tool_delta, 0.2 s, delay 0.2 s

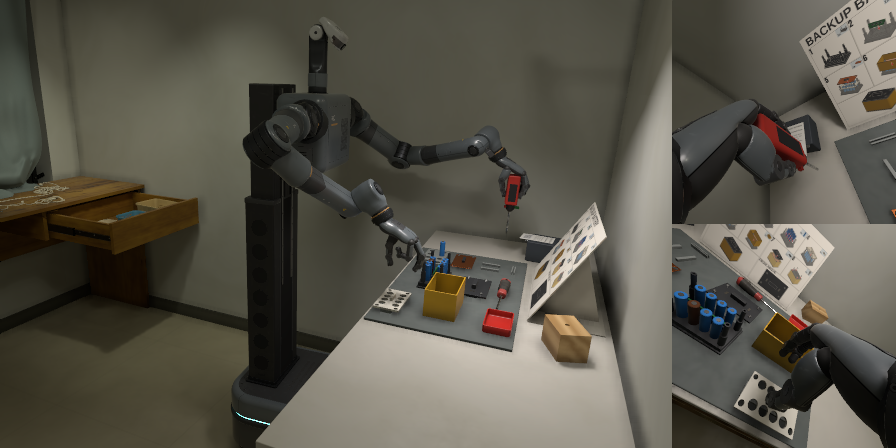R 206 493 1327, 2 100 2, 92 -1 -40, 59, tips 17 9 124, 27 85 125, 6 85 125, -13 40 66. L 641 369 1734, 2 100 1, -98 2 17, 36, tips 13 -21 123, 26 -72 125, 6 -74 125, -14 -67 121. Base. Camera 613, 1 28 96, 100 -3 0

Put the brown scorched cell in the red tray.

R589520502502499499466t500517500i498481500m500481500r500501499 L500500499500500500485t506468490i498520495m500513496r500500500 B500500500
